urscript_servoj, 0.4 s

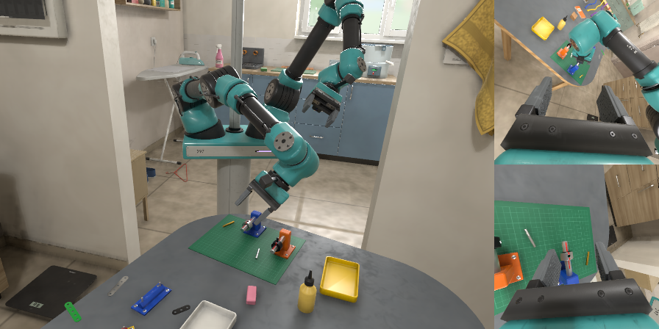R joints -19 77 40 118 -87 60, 775 -27 92, 12 -68 -72, -46 -68 57, 59. L joints 7 14 122 105 22 69, 552 207 297, 75 -45 -48, -21 -85 49, 76. Camera 1518 -137 536, -91 12 -39, 12 99 4
servoj([-0.3290, 1.3525, 0.6922, 2.0638, -1.5239, 1.0527]) # right
rq_move(95) # right
servoj([0.1262, 0.2471, 2.1278, 1.8349, 0.3782, 1.2038]) # left
rq_move(49) # left

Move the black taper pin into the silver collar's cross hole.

servoj([-0.2839, 1.0896, 1.1147, 2.0135, -1.2948, 1.1827]) # right
rq_move(87) # right
servoj([0.0171, 0.4353, 1.9523, 1.9812, 0.1366, 1.0388]) # left
rq_move(79) # left
